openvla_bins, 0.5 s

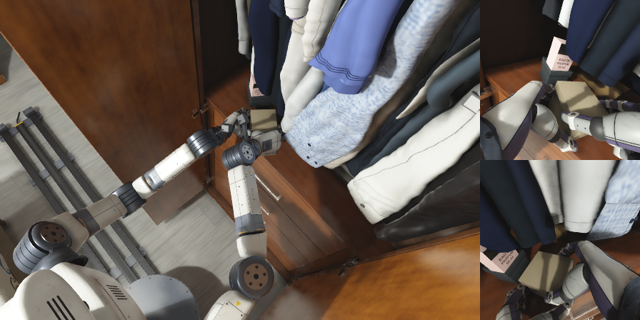R 84 -99 1144, -8 -36 93, 100 -6 6, 82, tips 15 -3 124, 23 94 126, 6 93 125, -10 41 61, -21 40 55. L 48 -108 1194, 81 22 54, 0 92 -39, 96, tips 15 15 121, 21 -106 124, 4 -109 124, -13 -103 121, -28 -100 104. Base. Camera 2224, 6 -38 -92

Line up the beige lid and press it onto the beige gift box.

129 129 130 126 128 130 211 128 125 127 128 130 128 128 131 128 128 128 128 128 128 128 128 128 128 128 128 128 254 128 128 128 128 128 128 128 128 128 128 128 128 128 128 128 128 128 128
